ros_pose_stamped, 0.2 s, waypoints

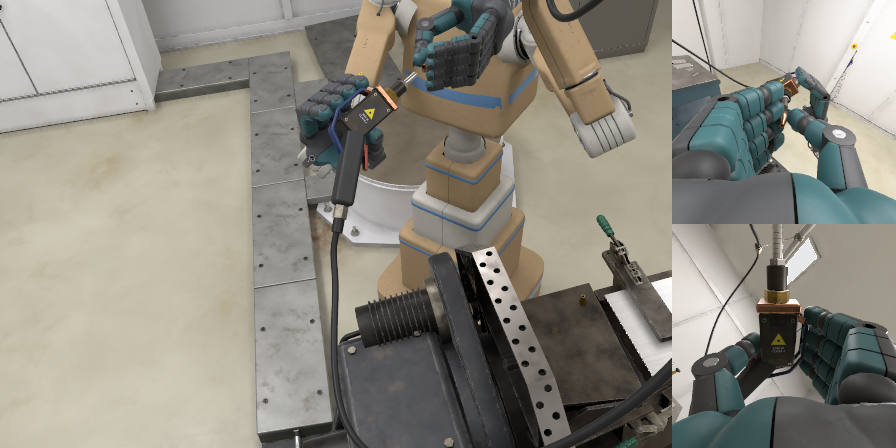R 725 195 1415, 26 63 73, -3 -75 66, 55, tips 0 -44 180, 43 37 183, 14 37 183, -14 37 183, -43 37 183. L 560 241 1450, 96 -17 -23, -12 -97 23, 3, tips 0 18 180, 43 -11 183, 14 -11 183, -14 -11 183, -43 -11 183. Camera 1391 771 2017, -51 -51 -69, -62 78 -11
right_pose: {position: {x: 0.7253, y: 0.1946, z: 1.4150}, orientation: {x: 0.116, y: 0.347, z: 0.929, w: 0.057}}
right_gripper: {position: 0.0553}
right_thumb: {thumb_x: 0.0000, thumb_y: -0.0439, thumb_z: 0.1797}
right_index: {index_x: 0.0427, index_y: 0.0372, index_z: 0.1830}
right_middle: {middle_x: 0.0142, middle_y: 0.0373, middle_z: 0.1830}
right_ring: {ring_x: -0.0142, ring_y: 0.0372, ring_z: 0.1830}
right_little: {little_x: -0.0427, little_y: 0.0371, little_z: 0.1830}
left_pose: {position: {x: 0.5604, y: 0.2411, z: 1.4498}, orientation: {x: 0.783, y: 0.024, z: 0.608, w: 0.129}}
left_gripper: {position: 0.0031}
left_thumb: {thumb_x: 0.0000, thumb_y: 0.0183, thumb_z: 0.1802}
left_index: {index_x: 0.0427, index_y: -0.0106, index_z: 0.1832}
left_middle: {middle_x: 0.0142, middle_y: -0.0106, middle_z: 0.1832}
left_ring: {ring_x: -0.0142, ring_y: -0.0106, ring_z: 0.1832}
left_little: {little_x: -0.0427, little_y: -0.0105, little_z: 0.1832}

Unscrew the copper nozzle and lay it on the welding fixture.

right_pose: {position: {x: 0.7218, y: 0.1952, z: 1.4184}, orientation: {x: 0.109, y: 0.341, z: 0.932, w: 0.061}}
right_gripper: {position: 0.0403}
right_thumb: {thumb_x: 0.0000, thumb_y: -0.0162, thumb_z: 0.1743}
right_index: {index_x: 0.0427, index_y: 0.0272, index_z: 0.1809}
right_middle: {middle_x: 0.0142, middle_y: 0.0253, middle_z: 0.1795}
right_ring: {ring_x: -0.0142, ring_y: 0.0253, ring_z: 0.1795}
right_little: {little_x: -0.0427, little_y: 0.0272, little_z: 0.1809}
left_pose: {position: {x: 0.5433, y: 0.2591, z: 1.4386}, orientation: {x: 0.798, y: 0.039, z: 0.589, w: 0.121}}
left_gripper: {position: 0.0000}
left_thumb: {thumb_x: 0.0000, thumb_y: 0.0133, thumb_z: 0.1782}
left_index: {index_x: 0.0427, index_y: -0.0086, index_z: 0.1822}
left_middle: {middle_x: 0.0142, middle_y: -0.0086, middle_z: 0.1822}
left_ring: {ring_x: -0.0142, ring_y: -0.0086, ring_z: 0.1822}
left_little: {little_x: -0.0427, little_y: -0.0085, little_z: 0.1822}
